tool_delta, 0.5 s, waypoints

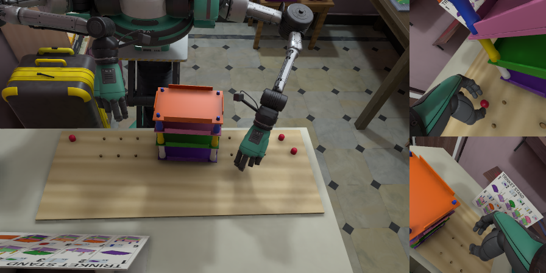R -203 643 575, -3 100 6, 20 7 -98, 28, tips 15 25 124, 24 69 126, 6 68 125, -10 41 66, -21 39 59. L 168 816 528, 0 100 0, 48 0 88, 29, tips 15 -25 124, 24 -69 126, 6 -69 125, -10 -40 66, -21 -39 60. Camera 862, 4 80 60, 100 -5 0

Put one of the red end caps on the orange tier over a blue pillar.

R346440603494499472501t500500500i500500500m500500500r500500499l500500500 L500500500500500500499t500499500i500500500m500499500r500500499l500500500
